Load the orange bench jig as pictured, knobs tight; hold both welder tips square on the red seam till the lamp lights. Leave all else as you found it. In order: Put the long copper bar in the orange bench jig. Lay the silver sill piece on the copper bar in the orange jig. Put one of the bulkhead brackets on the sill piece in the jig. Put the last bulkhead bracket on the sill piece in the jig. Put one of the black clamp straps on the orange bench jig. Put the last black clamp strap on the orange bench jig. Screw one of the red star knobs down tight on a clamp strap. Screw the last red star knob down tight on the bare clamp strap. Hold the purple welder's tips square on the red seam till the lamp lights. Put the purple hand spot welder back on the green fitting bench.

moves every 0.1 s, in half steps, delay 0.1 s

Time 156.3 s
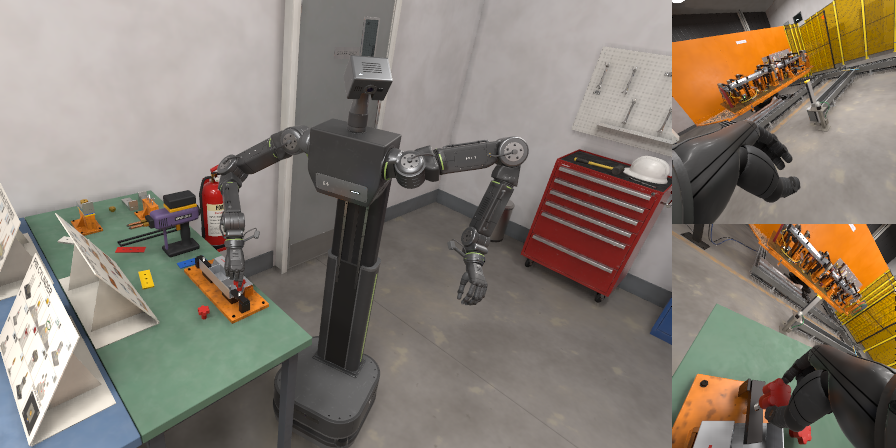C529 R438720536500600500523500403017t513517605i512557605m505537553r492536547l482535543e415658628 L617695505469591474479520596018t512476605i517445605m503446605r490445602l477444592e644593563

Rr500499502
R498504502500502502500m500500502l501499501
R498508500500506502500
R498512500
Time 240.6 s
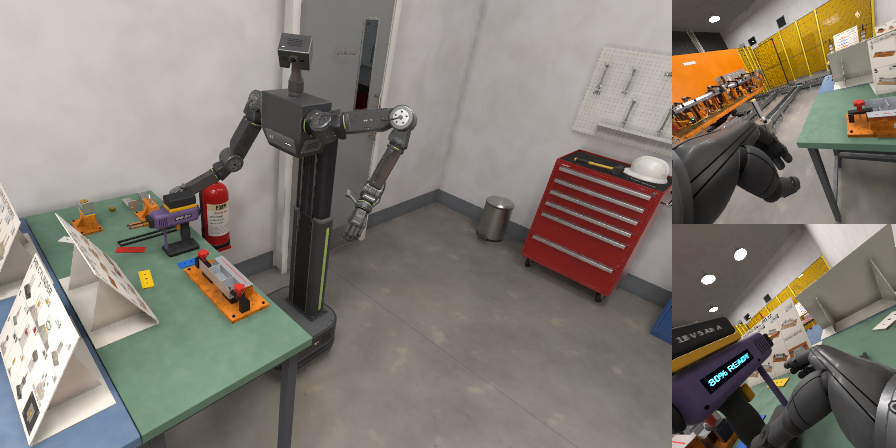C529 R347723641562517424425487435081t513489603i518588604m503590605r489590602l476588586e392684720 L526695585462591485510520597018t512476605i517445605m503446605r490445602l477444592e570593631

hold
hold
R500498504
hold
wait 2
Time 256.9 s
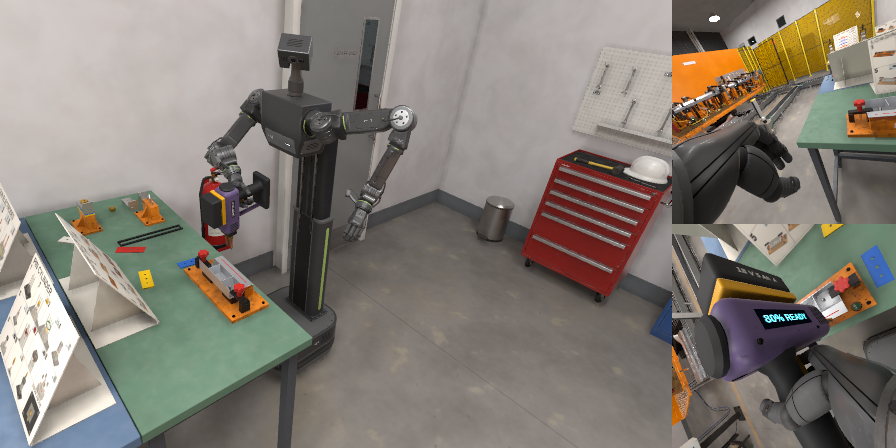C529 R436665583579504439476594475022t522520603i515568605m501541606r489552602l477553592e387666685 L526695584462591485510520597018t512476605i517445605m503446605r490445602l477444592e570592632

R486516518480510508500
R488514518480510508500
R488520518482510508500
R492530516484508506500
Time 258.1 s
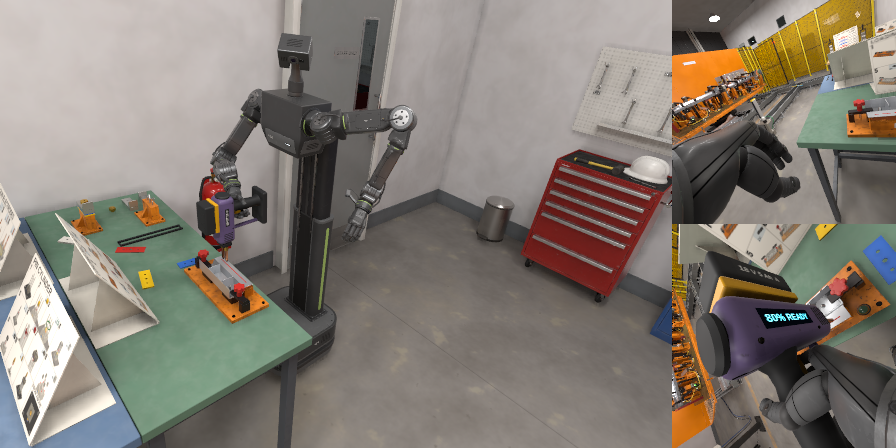C529 R432677586573494432474590464022t522520603i515569605m501541606r489552602l477553592e389675697 L526695585462591485510520597018t512476605i517445605m503446605r490445602l477444592e570592632

R502494504
R504498504
R506502502496500508500
R506504502
R506504502496502508500
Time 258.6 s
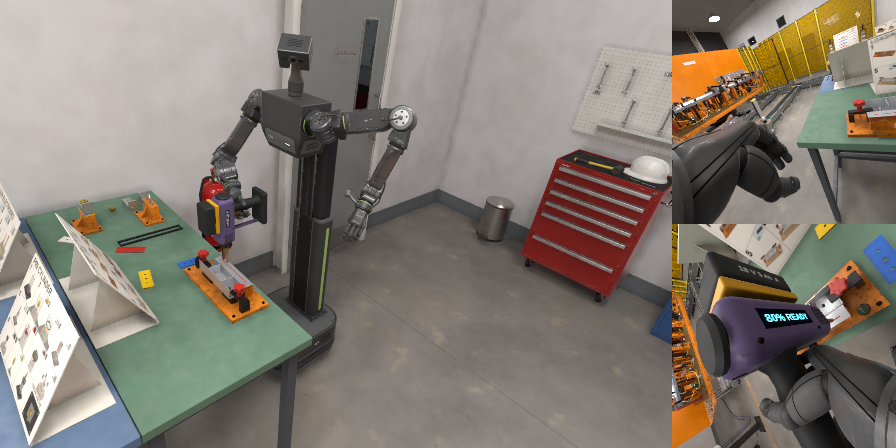C529 R433678586573493431475590464022t522520603i515569605m501541606r489552602l477553592e389676697 L526695584462591485510520597018t512476605i517445605m503446605r490445602l477444592e570592631

R504504504
R504506506
R502506506
R500508506
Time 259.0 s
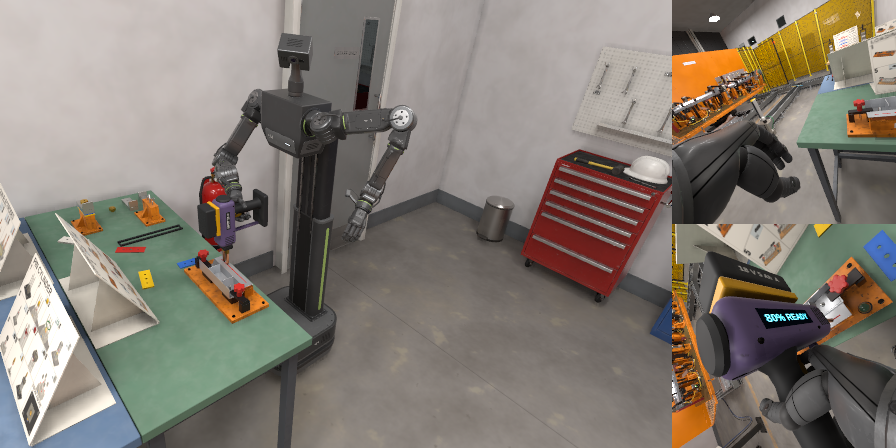C529 R434680586572493431474590464022t522520603i515568605m502541606r489552602l477553592e390676697 L526695585462591485510520597018t512476605i517445605m503446605r490445602l477444592e570592631

R498490504498500506500
hold
hold
hold
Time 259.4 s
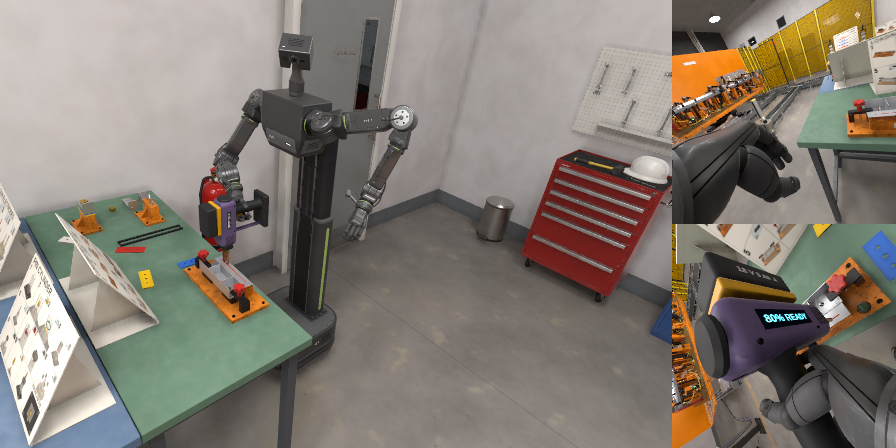C529 R434680586572493431474590464022t522519603i515568605m502540606r489552602l477553592e390676697 L526695584462591485511520597018t512476605i517445605m503446605r490445602l477444592e570593631

R502492506
hold
hold
R502494504t495522493
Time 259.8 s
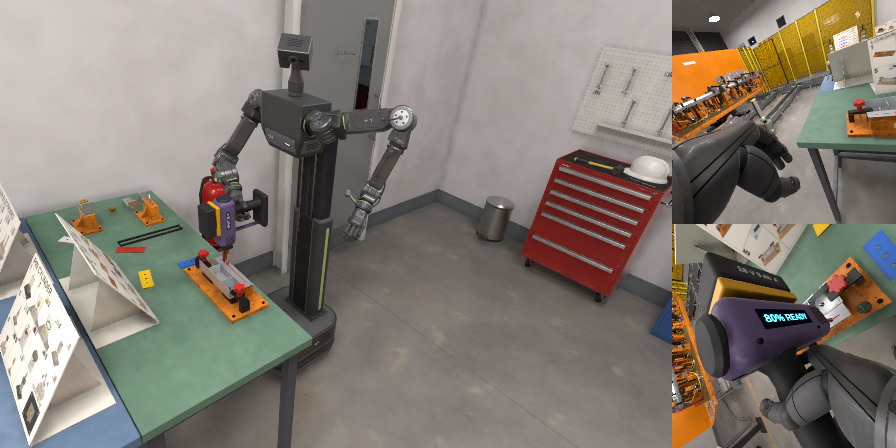C529 R434680586572493431474590464022t522520603i515568605m502541606r489552602l477553592e391676697 L526695585462591485510520597018t512476605i517445605m503446605r490445602l477444592e570592631

R502496504
R502498506
R502500506
R502500506
hold
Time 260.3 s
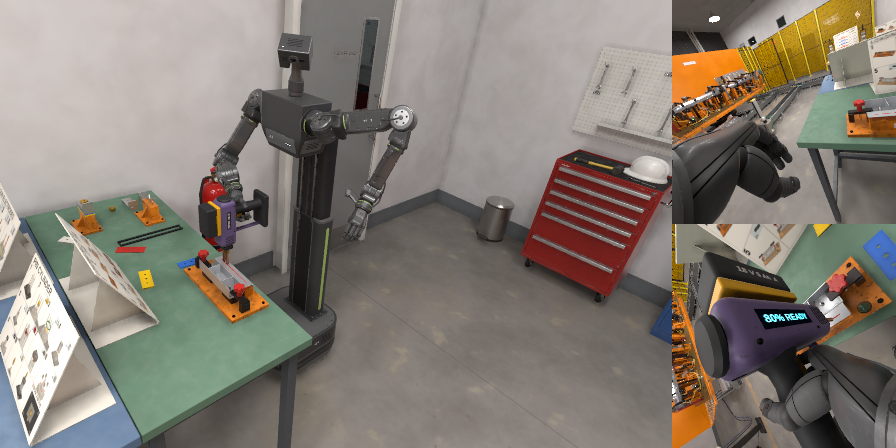C529 R434680586572493431474590464022t522520603i515568605m502540606r489552602l477553592e391677697 L526695585462591485510520597018t512476605i517445605m503446605r490445602l477444592e570593631

R500500504
hold
hold
hold
hold
hold
hold
hold
Rm503490495
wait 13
Rt496522494m502491496
hold
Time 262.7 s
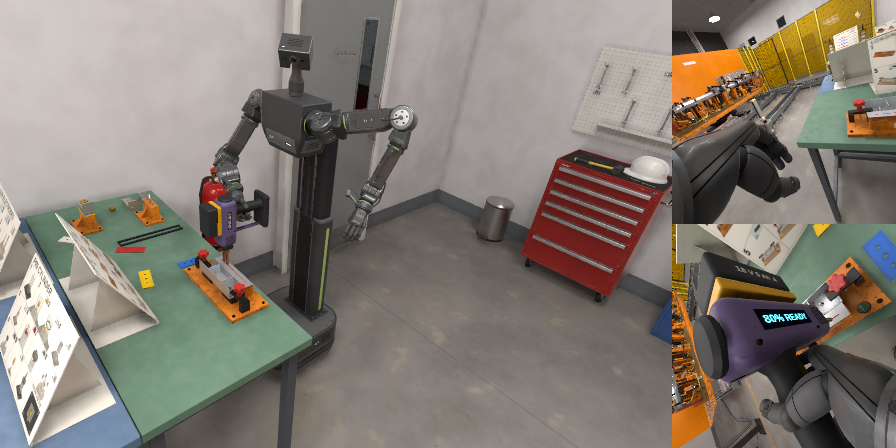C529 R434681586572494431473589464022t522519603i515567605m502539605r489552602l477553592e391677697 L526695585462591485510520597018t512476605i517445605m503446605r490445602l477444592e570593631

hold
Ri500493499m500489494
hold
hold
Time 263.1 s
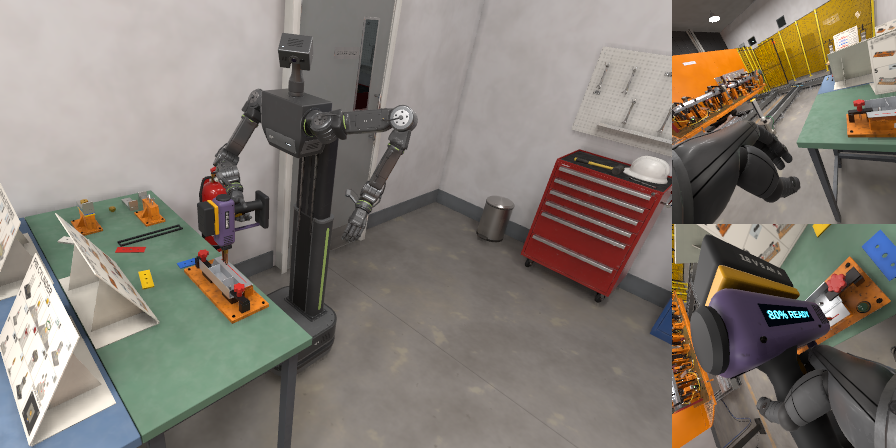C529 R434681586572494431473589464021t524519602i516565605m503540605r489552602l477553592e391677697 L526695585462591485510520597018t512476605i517445605m503446605r490445602l477444592e570593631

hold
Rm501491496
hold
hold
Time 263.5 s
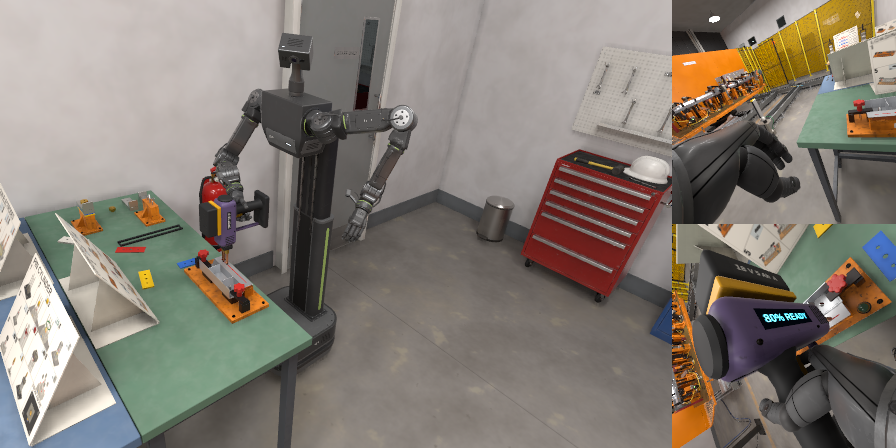C529 R434681586572494431473589464021t523519603i515565604m504540605r489552602l477553592e391677697 L526695585462591485510520597018t512476605i517445605m503446605r490445602l477444592e570593631

hold
Ri501495501m499488495
hold
hold
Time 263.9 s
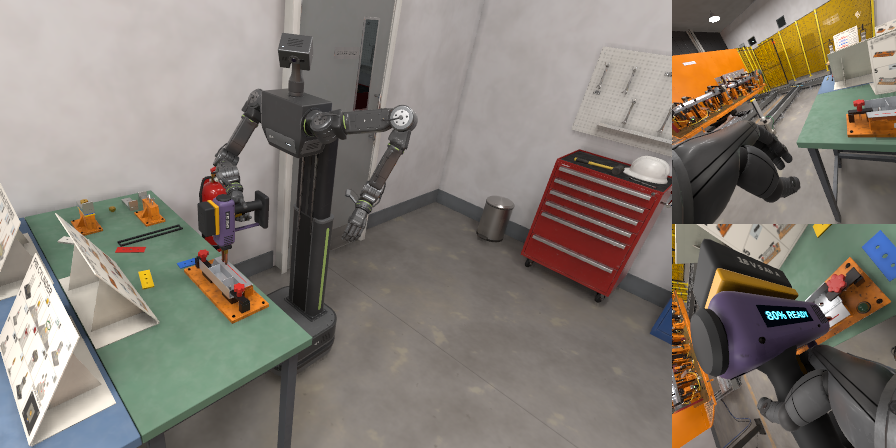C529 R434681586572494431473589464022t525519602i516566605m504541606r489552602l477553592e391677697 L526695585462591485510520597018t512476605i517445605m503446605r490445602l477444592e570593631

hold
hold
hold
hold
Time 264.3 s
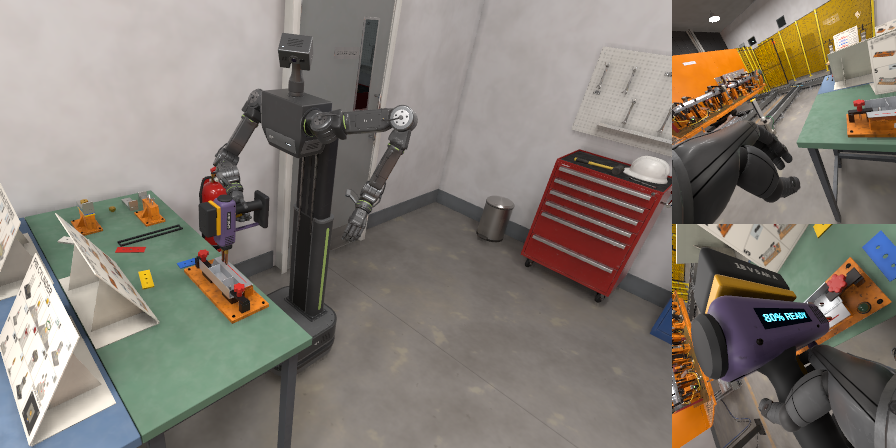C529 R434681586572494431473589464022t523519603i516567605m503541606r489552602l477553592e391677697 L526695585462591485510520597018t512476605i517445605m503446605r490445602l477444592e570593631

hold
hold
hold
hold
hold
hold
Ri501492499m501489494
hold
hold
hold
hold
hold
Rm501491496
hold
hold
hold
hold
hold
hold
hold
Rt496522494i501495500
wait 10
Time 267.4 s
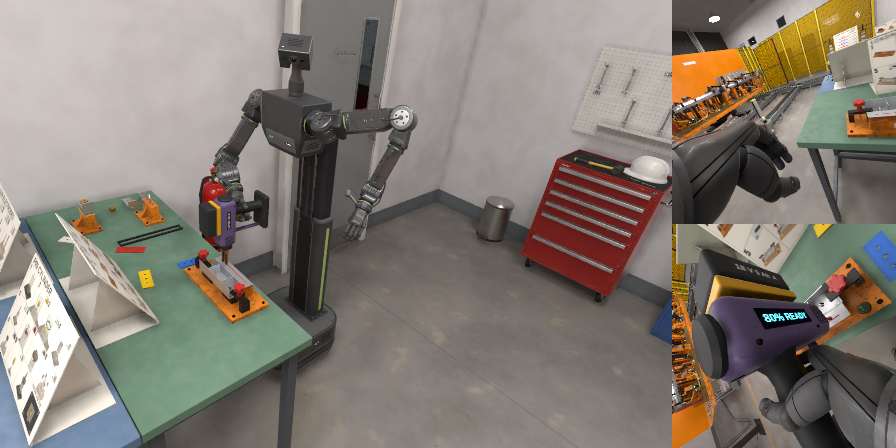C529 R434681586572494431473589464021t523519603i516565604m503540605r489552602l477553592e391677697 L526695585462591485510520597018t512476605i517445605m503446605r490445602l477444592e570593631

Rt497522494i501494500m501491496
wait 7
R498472504
R498448504
R498420504496500506500
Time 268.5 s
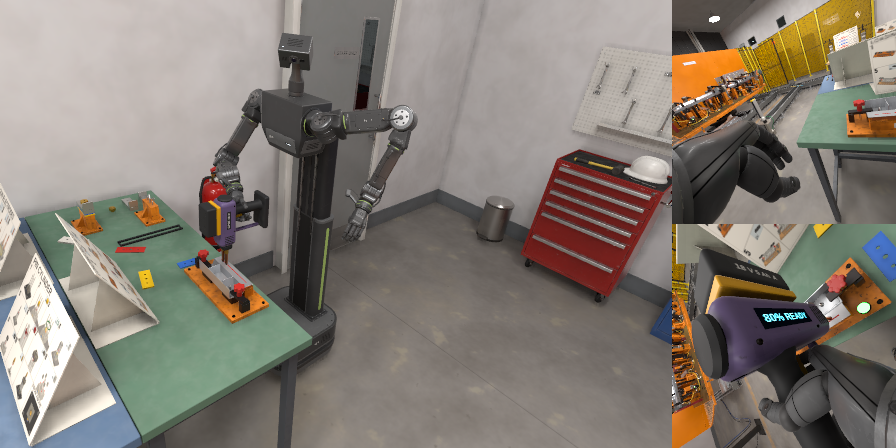C529 R434680586572494431473590464021t524520602i516567604m503541606r489552602l477553592e390676697 L526695585462591485510520597018t512476605i517445605m503446605r490445602l477444592e570593631

R496408508494498510500t490521495i502490501m501488494e480476480
R482418516488498518500e470478493
R465440525481500528500e462480511
R447470531475500535500e459490531
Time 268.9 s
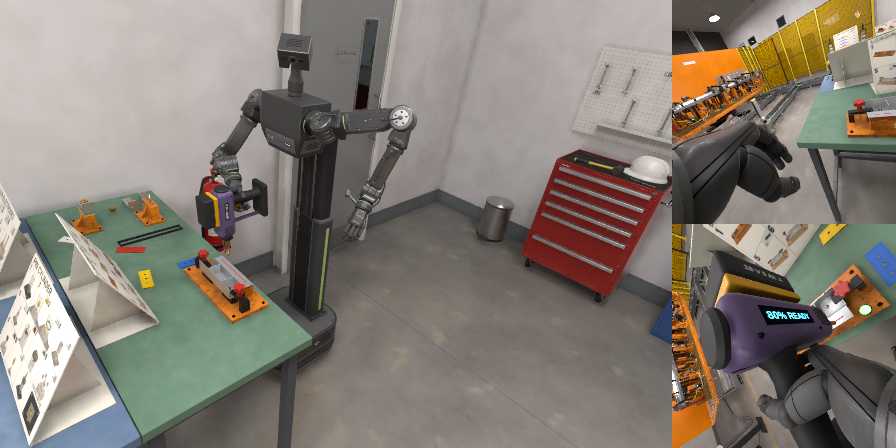C529 R432668587572494431472588462022t526521602i515570605m504541606r489552602l477553592e387674696 L526695584462591485510520597018t512476605i517445605m503446605r490445602l477444592e570592632

R437494533473500539500e459494547
R433510535471500539500e463498553
R433514535471500541500t492521494e465496557
R435516537471500541500e467496557
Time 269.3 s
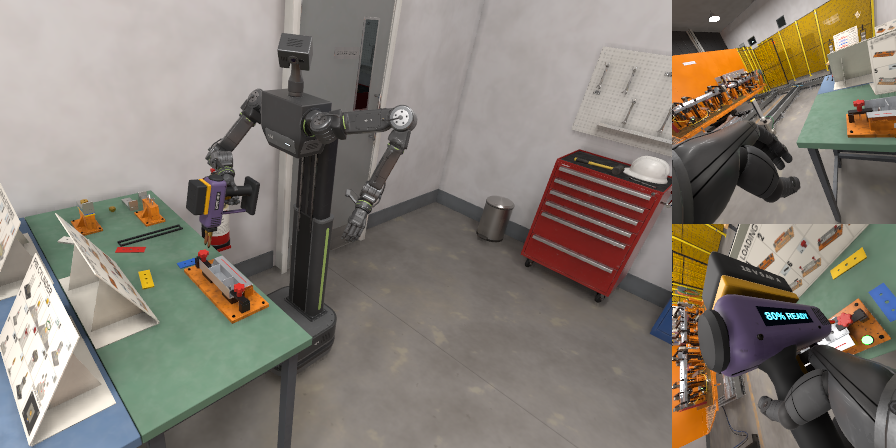C529 R419668593573497432455573449022t525521602i515570605m504541605r489552602l477553592e380673705 L526695584462591485511520597018t512476605i517445605m503446605r490445602l477444592e570592632

R437518537471500541500e469494557
R437522537471500541500e473492557
R435524537471502541500e475490555
R433528537471502541500
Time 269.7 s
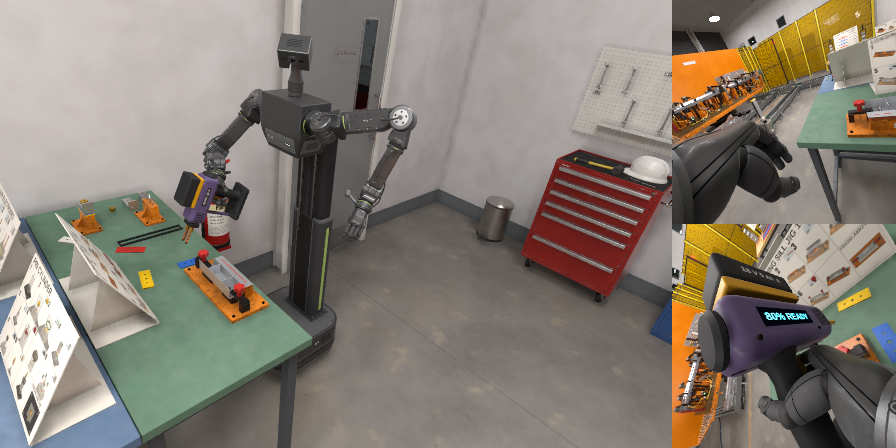C529 R408673598573501432442554439022t525520602i515569605m504541605r489552602l477553592e375672716 L526695585462591485510520597018t512476605i517445605m503446605r490445602l477444592e570592632

R433532537471502541500
R435532537471500541500
R435534537471500541500
R435536537471500541500
